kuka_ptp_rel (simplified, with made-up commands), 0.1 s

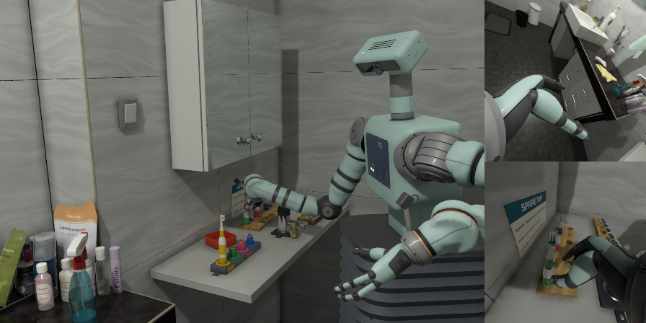R joints 22 12 24 90 -4 -116 157, 433 -543 850, 41 -41 -81, -70 -71 0, 22, tips 13 15 105, 13 63 106, 5 37 62. L joints -58 56 49 132 97 -38 96, 295 457 1034, 64 -68 -37, -52 -73 45, 81, tips 13 10 103, 18 -89 104, 3 -89 105. Torso joints 275. Base. Camera 510 1225 1401, -3 -98 -19, -100 3 -3

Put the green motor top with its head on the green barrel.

R: PTP_REL {A1 0.66, A2 0.39, A3 0.24, A4 -2.89, A5 -1.17, A6 2.48, A7 -0.01}
R: GRIP(22.0)
L: PTP_REL {A1 0.00, A2 -0.01, A3 0.01, A4 -0.02, A5 0.05, A6 -0.01, A7 -0.05}
